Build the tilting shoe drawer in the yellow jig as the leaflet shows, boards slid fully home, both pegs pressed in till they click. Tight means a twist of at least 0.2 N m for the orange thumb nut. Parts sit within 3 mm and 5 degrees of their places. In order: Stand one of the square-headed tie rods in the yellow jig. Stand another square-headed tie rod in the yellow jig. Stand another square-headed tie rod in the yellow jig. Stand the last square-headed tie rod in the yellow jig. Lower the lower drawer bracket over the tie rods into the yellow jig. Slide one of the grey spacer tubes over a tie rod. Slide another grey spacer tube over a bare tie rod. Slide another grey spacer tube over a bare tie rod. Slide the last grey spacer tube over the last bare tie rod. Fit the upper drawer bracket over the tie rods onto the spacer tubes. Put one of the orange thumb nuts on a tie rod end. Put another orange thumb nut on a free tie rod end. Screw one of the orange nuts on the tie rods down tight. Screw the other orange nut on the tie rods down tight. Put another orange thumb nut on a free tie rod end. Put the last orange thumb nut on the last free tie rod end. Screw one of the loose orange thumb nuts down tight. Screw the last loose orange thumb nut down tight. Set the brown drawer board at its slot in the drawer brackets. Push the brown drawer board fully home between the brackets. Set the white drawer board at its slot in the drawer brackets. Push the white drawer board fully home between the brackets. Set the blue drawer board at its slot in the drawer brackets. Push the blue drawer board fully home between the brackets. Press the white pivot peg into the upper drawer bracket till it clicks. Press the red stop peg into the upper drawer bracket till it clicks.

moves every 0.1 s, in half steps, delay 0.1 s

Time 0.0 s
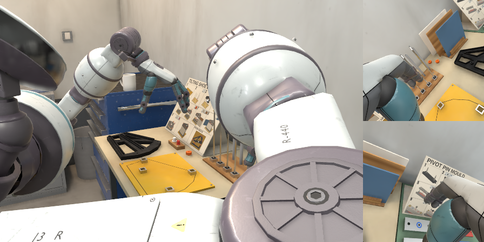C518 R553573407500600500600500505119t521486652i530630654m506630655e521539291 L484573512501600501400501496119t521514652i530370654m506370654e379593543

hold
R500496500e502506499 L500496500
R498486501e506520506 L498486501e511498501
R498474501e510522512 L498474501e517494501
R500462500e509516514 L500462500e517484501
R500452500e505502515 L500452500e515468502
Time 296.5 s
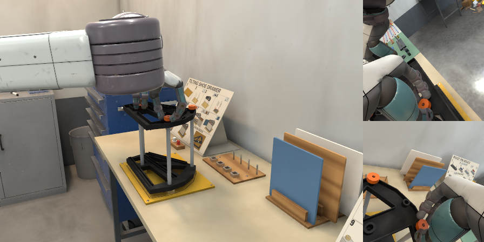C518 R488570486500600499596500474019t521539653i534579654m509578654e477514378 L462570523500600500473500596018t523462652i534424654m508421654e362537604

R501498496503410501500i500501500m500504499 L499498496499412498500
R501500496503414501500t500497500m500501500 L499502498499414498500t500501500
R501500497503416501500 L502500499499416498500t499502501e483472507
R502498499503418501500t500498501i500500501 L500500500499418498500i500499501
R501500497503420501500i500501501e476506445 L499498498501420497500t499502501
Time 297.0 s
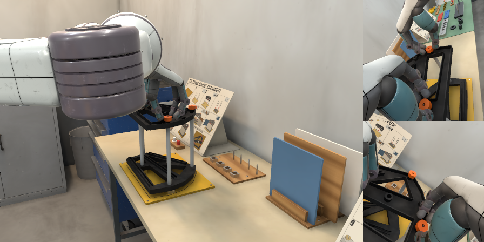C518 R487570485500600498585501553026t521535652i534581654m509583654e471518356 L462570522500600500411500546024t523464653i534420654m508419654e352530608

R501502497503420501500 L499500498502420499500t499501500i500499501m501499500
R503500497504420501500 L501500497502420499500i500499500
R504502499503420501500 L502502499502420499500e560492477
R506500498503420501500 L502502499503420501500
R503498501501420502500 L502500499503420501500
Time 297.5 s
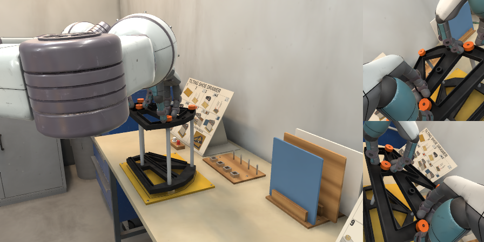C518 R487570485501600499531501595028t521534653i534582655m509582654e468520347 L462570522501600499402500479027t522466653i534418655m509418655e360527605

R503500501501418504500e515554535 L501500497503418501500
R501500502501412504500e520588559 L501502497504412501500e595498447
R503504501501404502500t500501500i500498500e523606581 L504502499505406503500t500499500m500501500e597494440
R503504501501418502500t500504500i500495500m500496500 L504502499505420503500t500496500i500504500m500504500e580472448
R503506501499444503500t500505500i500494500m500493500 L502504499503446503500t500495500i500505500m500505500e550452465
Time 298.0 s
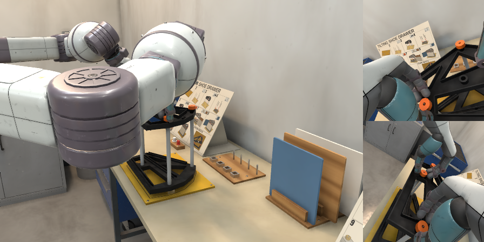C518 R488570485501600500459501591027t521534653i534581655m509582654e471535357 L462570522501600499441500419027t521466653i534418655m509418655e380527595

R500504500498472501500t500505500i500494500m500495500 L498504501503472501500t500495500i500505500m500505500e526456481
R496500499t500504500i500499499m500495500 Lt500501500i500505500m500505500
Rt500501500i500497499m500499500 Lt500501500i500505500m500500499
Rt502514496i499492498m500494498 Lt501490497i499503499m499504498
Rt503524492i498487496m499490495 Lt502476493i498507497m499509496
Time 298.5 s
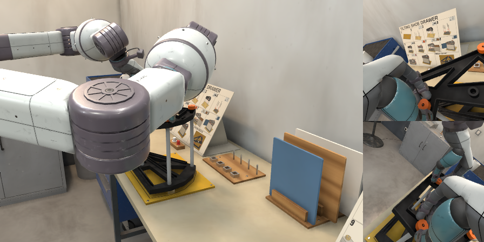C518 R488571485501600500437500578018t521538654i534576655m509576655e473539364 L462570522501600500464500407019t521464654i534425655m509423655e387520590

Lt502474492i498509496m499511496
Rt503523492i498487496m499489495 L498498501500498500500
Rm500490496 Lt502478493i498510497
R500500500500508500500 L500498500500508500500e493482504
R500500500500520500500 L500498500500520500500e481460512
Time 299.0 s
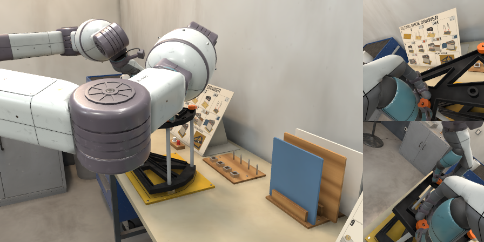C518 R488571485500600500437500578014t521541653i534574655m508575654e473539364 L462571522501600500464500407014t522459653i534425654m509424654e387520590

R498498501500546500500 L498498501500546500500e460458525
R498500501500572500500e481480439 L498498501500572500500t500478492i499511496m500511496
R497500499500588500500t503525491i497487495m499489495 L498498501498588501500t501474490i498513495m500512495
R497498499501590497500t505529489i496485494m499487494 L497498503497590499500t501471489i498515495m500514494
R496500501501588497500t505532488i496484494m499485494 L499500503497588499500t501469487i497515494m499515493
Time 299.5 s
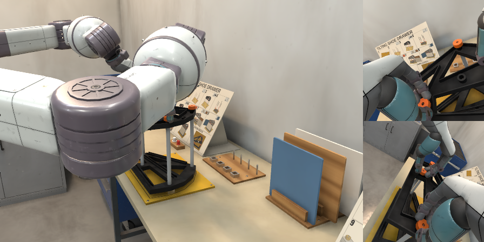C518 R488571485499600499477501597013t520541653i535574655m509575654e470535354 L462571521500600501427500431014t523459653i534425654m509424654e376513597

R499498503501586497500t506532487m499485493e490466469 L499498503497586499500
R499498503502582499500 L501498502497584499500
R500498500501580497500e503474501 L499498503496582499500t500470488
R498498501501580497500 L499498503496580499500
R499498503499580498500 L501498504496578499500
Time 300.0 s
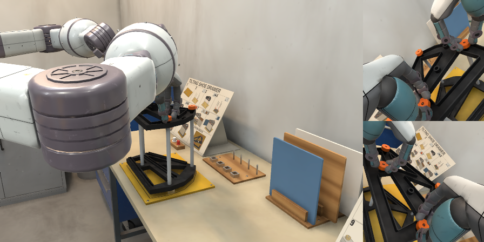C518 R487571485499600499541501591013t520541653i534573654m508574654e468530348 L462571522500600502400500490013t523458653i533425654m508424654e356518607

R499500503499578498500 L501498502497578499500e473506508
R501498502499576498500 L501498504498578501500
R501498502497578499500e527492571 L503498501498578501500
R499500503497578499500t507531488m500486494 L503498501496578501500
R499498504497580499500 L502498499496580501500e536560487
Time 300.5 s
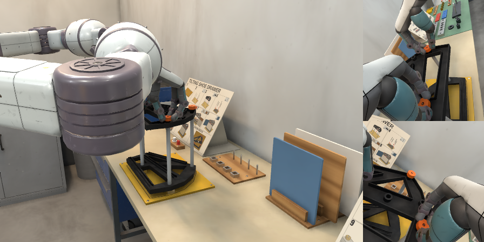C518 R487571485499600501592500539013t519541653i534574655m508575654e472529359 L462571523501600502420500560013t523458653i533425654m508424654e351520608

R499498504497588499500e527500600 L503498501499588503500e557598474
R501500504496594501500t506526490i497486495m499488494e525490607 L502500499499594503500t499475490i498513495m500512494e576608462
R499498504496578499500t503511497i499494498m499495498e519464586 L502500499499578503500t499489497i499506498m500505498
R499498503496552499500t501500500i500501500m500499500e511442555 L500498500499552503500t500501500i500499500m500500501
R498494501497518499500t502500500m501500500e503432522 L499494498501518502500m500499500
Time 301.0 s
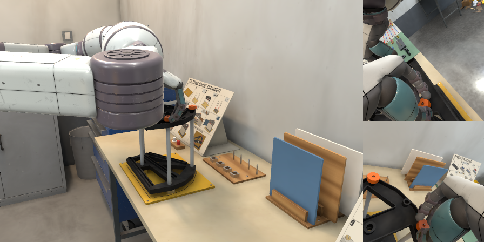C518 R488571486500600501595501469013t518541653i534573654m509576654e478527381 L462571523501600500478500598014t523459653i533425654m508424654e364538602

R499494498498490501500t502500500i500502500m500500499e497440490 L497496499501488502500i500499500
R499494498500454500500t502500500m500500499e490456455 L497494499502454499500t499500500m500499500
R497494499500426500500t501499500i500502500m500501500 L497494499500426500500t500501500i500498500m500498500e442478529
R497496497500410500500t501495500i500506500m500505500 L497496497500410500500t500505500i500495500m500495500
R499496496501410502500t501494500i499506500m500507500e476520403 L497496497499410498500t499505500i500494500m500494500
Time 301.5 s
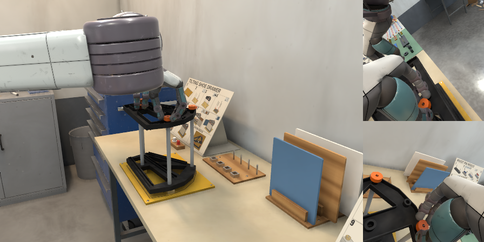C518 R487570486500600499599500487018t520538653i535576655m509578654e477514376 L462570523500600501461499592019t522462653i534422654m508422655e360536604

R501500497503414501500t502496500m500506500 L499500498499414498500i500496500m501496500
R503502497503416501500t501499500m500501500 L500502500499416498500t499501500i500500501m501500500e474496510
R503500497503414501500t501501500m500498500 L501500497499414498500i500501500e499534496
R501500497503412501500 L499500496501414497500e520570483
R501500497503414501500 L499500498502414499500e539588471
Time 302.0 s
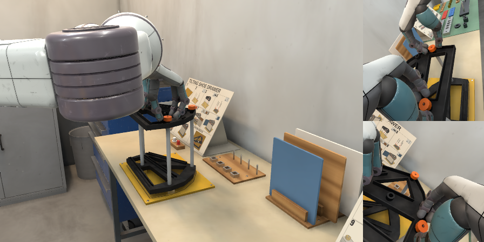C518 R487570486500600498581501558029t521533653i534582655m509583654e471518355 L462570522500600500409500541028t522466653i534418655m509417654e352534607

R503502497503418503500 L501502497502416499500e552570467
R504502499503420503500i500499500 L502504499502418499500t500499500
R504504499503434503500t500504500i500496500m500496500 L502502499502434499500t500496500i500503500m500504500
R502506499503452501500t500507500i500495500m500493500 L502504499503452501500t500495500i500507500m500507500
R500506500501482502500t500504500i500495500m500495500 L499504498503482501500t500495500i500509500m500505500
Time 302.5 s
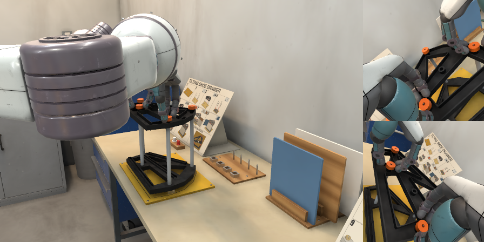C518 R487570485501600499525501597026t521535653i534581655m509581654e468520347 L462570522501600499403500474026t522465653i534419654m509419654e363548601

R499502503501510502500t500504500i500495500m500495500e500494500 L497504499503508501500t500496500i500505500m500505500
R499500503500538500500t500501500i500499500m500499500 L496502501502538499500t501493498i499502499m500503499
R498500501500560500500t502514496i499494498m499494497e501498502 L497502503500560500500t502480494i498507497m499509496e451494524
R498500501500574500500t503526491i498489496m499489495 L499502503500574500500t503470488i498513494m499514493e443478531
R499500503500582500500t505533487i497485494m499485493 L499500503498582501500t502470488i498515494m499515493
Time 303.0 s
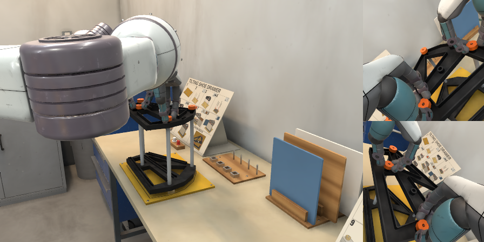C518 R487571485500600499538501593017t520539653i534576655m509576654e468520347 L462570522500600501401500487015t523460653i533424654m509424654e361548602

R501498502499586498500 L501500502498588501500t501470488i498517494m499515493
R501498502499592498500t507532488i497485495m499484493 L501500502496592499500i497516495e476496510
R501498504497594499500t508531488 L501500502496592499500
R501498504497594499500e533486590 L501498502498592501500
R501498502497594499500 L503500501498594501500
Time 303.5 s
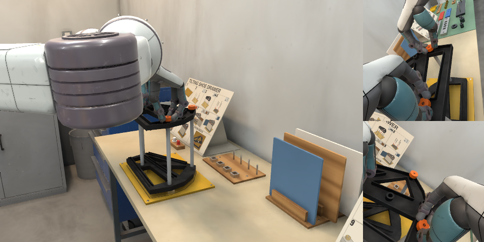C518 R487571486499600500591501542014t518541653i533574654m509576654e472520358 L461571523501600501418500557012t524458652i533424654m508425653e353545605

R501498502497598497500 L503500501498596501500t499475490i498515495m500513495e559526469
R501498502496596499500t509532487e525498612 L501500502499594503500t497478492i498514496m501511496
R501498502496574499500e515484589 L500500500501574502500t496479492i498513495m501510496
R501498502496548499500e509470554 L500498500503548501500t495478492i498514495
R499496498497524499500t514532487m499483492 L497500499502524499500t495474490i498516494m500512495
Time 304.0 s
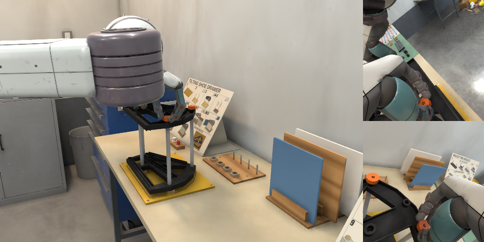C518 R488571486500600501595500468014t515541652i533573654m509576654e478518380 L462571523501600500480500598013t526458653i534424655m508426654e366549599

Lt495471488i497517494m499513494
Li497517494
Rt516533487m499482492 L498500501501500502500
Lt495472488
R500498500t508517495i499493497m500491496 Lt497485495i499509497m501507497
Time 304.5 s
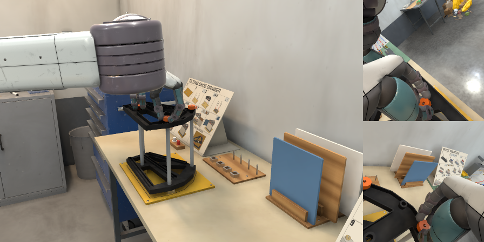C518 R487571486501600500591499459014t515541652i533573654m509576655e478515384 L462571523501600500490500600012t526458652i534424654m507427654e369549598

Rt499500500i500499500m500499500 Lt501500500i499500500m501500500
Ri500501500m500501500 Lt500501500i500499500m500499500
Rt501500500
Ri499501500m500501500 Lt499500500i500500499m500499500
Rt501500500i500501500m500501500 Lt499501500i500499500m500499500
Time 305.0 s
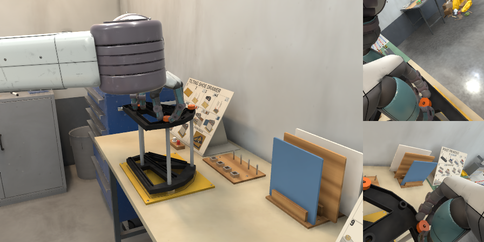C518 R488571486500600500591499458019t514538653i533575654m509579655e478515384 L462571523500600500490500600016t527460653i534421654m508425654e369549598

Rt502496500i500506500m500505500 Lt498505500i500496500m500494500
Rt505494500i500509500m500506500 Lt496507500i499494500m501492500
Rt507495500i500507500m500504500 Li500496500m501491500
Rt505498500i500503500m500500499 Lt497503500i500499500m501495500
Li500501500m501500500
Rm500499500
